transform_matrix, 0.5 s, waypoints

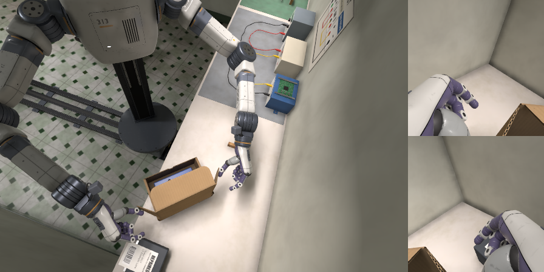R 755 -141 1002, 19 75 -64, 97 -22 4, 30, tips 15 16 124, 15 78 125, 6 43 74, -10 40 66, -22 39 60. L 736 179 998, 23 -74 -64, -96 -27 -3, 30, tips 15 -16 124, 15 -78 126, 7 -44 74, -10 -41 66, -21 -39 60. Base. Camera 831 -33 1720, -36 26 -90, 39 91 10
right matrix: 0.112 0.974 0.195 0.755 0.629 -0.221 0.746 -0.141 0.770 0.039 -0.637 1.002; gripper: 0.030; thumb: 0.015 0.016 0.124; index: 0.015 0.078 0.125; middle: 0.006 0.043 0.074; ring: -0.010 0.040 0.066; little: -0.022 0.039 0.060
left matrix: 0.148 -0.962 0.230 0.736 -0.620 -0.272 -0.736 0.179 0.771 -0.034 -0.636 0.998; gripper: 0.030; thumb: 0.015 -0.016 0.124; index: 0.015 -0.078 0.126; middle: 0.007 -0.044 0.074; ring: -0.010 -0.041 0.066; little: -0.021 -0.039 0.060
base: 0.000 0.000 0.000

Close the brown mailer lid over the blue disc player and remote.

right matrix: -0.108 0.992 -0.059 0.739 0.638 0.115 0.762 -0.102 0.763 0.045 -0.645 1.000; thumb: 0.015 0.015 0.124; index: 0.014 0.078 0.125; middle: 0.006 0.044 0.074; little: -0.021 0.039 0.060
left matrix: -0.080 -0.996 -0.031 0.728 -0.644 0.076 -0.761 0.144 0.761 -0.041 -0.648 0.999; middle: 0.006 -0.044 0.075; ring: -0.010 -0.040 0.065
